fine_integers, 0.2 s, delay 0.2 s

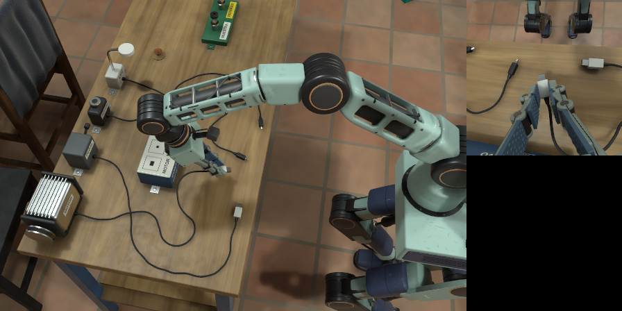R 563 18 74, -42 -15 -89, -32 95 -1, 17. Base. Camera 412 605 1107, 10 -52 -85, -99 -17 -1
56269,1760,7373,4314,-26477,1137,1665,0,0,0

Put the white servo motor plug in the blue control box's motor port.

58924,1949,11586,3661,-29629,399,0,-17,-4,1
